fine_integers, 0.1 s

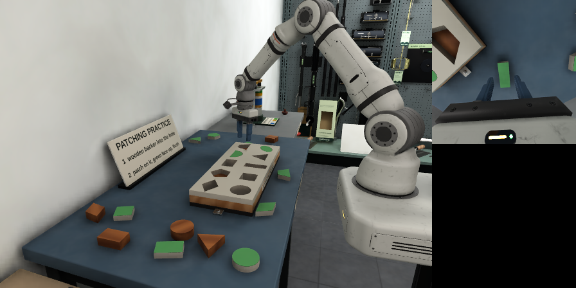R 525 -333 49, 0 0 -100, 80 -60 0, 45. Base. Camera 294 863 420, 27 -91 -32, -96 -28 -1
52453,-33293,4889,-28118,-13968,6,4531,0,0,0

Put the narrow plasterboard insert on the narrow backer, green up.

52470,-33295,2463,-28122,-13969,2,4131,15,0,0
